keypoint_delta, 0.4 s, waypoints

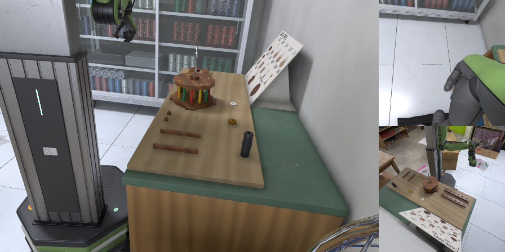R -322 261 1317, -41 89 -21, 54 42 73, 22, tips 17 21 106, 17 73 108, 6 44 74, -10 40 66. Base. Camera 1169, 3 48 88, 100 -7 0

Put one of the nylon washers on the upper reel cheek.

R500500500502502504497498497t500500500i500500500m500499500r500500501 B481499563
